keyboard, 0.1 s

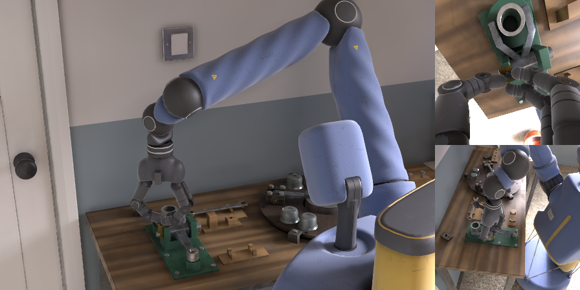R -138 796 1448, 0 100 0, 100 0 -9, 2, tips 0 -14 159, 15 15 161, -15 7 158. Camera 877, 0 38 92, 100 1 0

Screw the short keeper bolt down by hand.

> a1 w1 e11 x2
